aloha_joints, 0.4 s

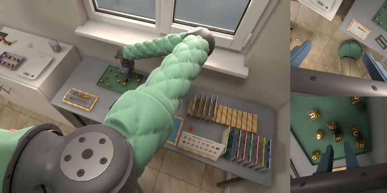R joints 76 29 -116 84 79 -56 -6, 780 -134 834, 0 0 -100, 93 -38 0, 23. L joints 114 69 -100 112 102 -98 43, 678 426 1415, 0 0 -100, 0 -100 0, 110. Torso joints 914. Base. Camera 46 -337 1783, 51 7 -85, 7 -100 -4
[1.996, 1.206, -1.751, 1.961, 1.787, -1.710, 0.758, 1.00, 1.330, 0.514, -2.032, 1.474, 1.375, -0.978, -0.111, 0.21, 0.914, 0.000, 0.000, 0.000]

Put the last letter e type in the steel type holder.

[1.995, 1.205, -1.752, 1.961, 1.786, -1.708, 0.757, 1.00, 1.297, 0.489, -2.044, 1.421, 1.371, -0.946, -0.124, 0.21, 0.915, 0.000, 0.000, 0.000]
